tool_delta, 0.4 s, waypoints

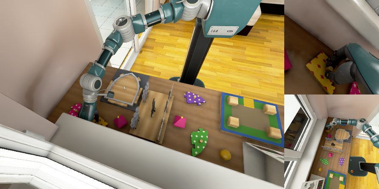R -274 644 250, -3 100 -6, -31 -6 -95, 9, tips 15 35 125, 24 58 125, 6 59 126, -10 40 66, -22 39 60. Base. Camera 669, -4 84 54, 100 5 0

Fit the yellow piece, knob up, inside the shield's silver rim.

R500496499500500500491t501510497i500497499m499496498r500501498l501500498 B500500500
